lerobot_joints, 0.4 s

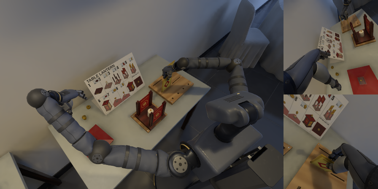R joints 105 42 -98 100 76 -67 51, 592 -143 946, -6 -1 -100, 98 21 -6, 1, tips 15 37 124, 21 53 125, 4 53 126, -13 53 122, -28 52 109. L joints 106 54 -52 42 94 -113 -54, 540 490 1146, 0 0 -100, -57 82 0, 96, tips 15 12 123, 21 -106 124, 4 -106 125, -13 -107 122, -28 -104 102. Torso joints 583. Base. Camera 8 435 1795, 52 -32 -79, -53 -85 0
{"right_j1.pos": 104.6, "right_j2.pos": 41.5, "right_j3.pos": -98.4, "right_j4.pos": 99.9, "right_j5.pos": 75.8, "right_j6.pos": -66.8, "right_j7.pos": 50.7, "right_grip.pos": 1, "right_thumb_x.pos": 15.2, "right_thumb_y.pos": 36.7, "right_thumb_z.pos": 124.5, "right_index_x.pos": 21.1, "right_index_y.pos": 53.2, "right_index_z.pos": 124.9, "right_middle_x.pos": 3.6, "right_middle_y.pos": 53.0, "right_middle_z.pos": 125.5, "right_ring_x.pos": -12.6, "right_ring_y.pos": 52.8, "right_ring_z.pos": 121.9, "right_little_x.pos": -27.6, "right_little_y.pos": 51.5, "right_little_z.pos": 109.3, "left_j1.pos": 106.1, "left_j2.pos": 53.6, "left_j3.pos": -52.5, "left_j4.pos": 42.4, "left_j5.pos": 93.8, "left_j6.pos": -113.1, "left_j7.pos": -54.5, "left_grip.pos": 100, "left_thumb_x.pos": 15.1, "left_thumb_y.pos": 12.0, "left_thumb_z.pos": 123.1, "left_index_x.pos": 21.1, "left_index_y.pos": -105.7, "left_index_z.pos": 124.2, "left_middle_x.pos": 4.0, "left_middle_y.pos": -106.2, "left_middle_z.pos": 125.3, "left_ring_x.pos": -12.5, "left_ring_y.pos": -106.9, "left_ring_z.pos": 121.5, "left_little_x.pos": -28.1, "left_little_y.pos": -104.4, "left_little_z.pos": 102.2, "t1.pos": 583.0, "forward.pos": 0.0, "left.pos": 0.0, "turn_left.pos": 0.0}

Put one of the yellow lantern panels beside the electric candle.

{"right_j1.pos": 105.4, "right_j2.pos": 41.3, "right_j3.pos": -97.7, "right_j4.pos": 99.5, "right_j5.pos": 76.8, "right_j6.pos": -67.8, "right_j7.pos": 50.1, "right_grip.pos": 0, "right_thumb_x.pos": 16.0, "right_thumb_y.pos": 48.6, "right_thumb_z.pos": 120.7, "right_index_x.pos": 21.1, "right_index_y.pos": 49.8, "right_index_z.pos": 123.3, "right_middle_x.pos": 4.1, "right_middle_y.pos": 50.2, "right_middle_z.pos": 124.1, "right_ring_x.pos": -12.6, "right_ring_y.pos": 50.8, "right_ring_z.pos": 120.9, "right_little_x.pos": -26.9, "right_little_y.pos": 49.5, "right_little_z.pos": 108.6, "left_j1.pos": 106.1, "left_j2.pos": 53.7, "left_j3.pos": -52.5, "left_j4.pos": 42.5, "left_j5.pos": 93.9, "left_j6.pos": -113.1, "left_j7.pos": -54.5, "left_grip.pos": 100, "left_thumb_x.pos": 15.1, "left_thumb_y.pos": 12.0, "left_thumb_z.pos": 123.1, "left_index_x.pos": 21.1, "left_index_y.pos": -105.6, "left_index_z.pos": 124.2, "left_middle_x.pos": 4.0, "left_middle_y.pos": -106.2, "left_middle_z.pos": 125.3, "left_ring_x.pos": -12.5, "left_ring_y.pos": -106.9, "left_ring_z.pos": 121.5, "left_little_x.pos": -28.1, "left_little_y.pos": -104.4, "left_little_z.pos": 102.2, "t1.pos": 583.0, "forward.pos": -0.1, "left.pos": 0.0, "turn_left.pos": 0.0}
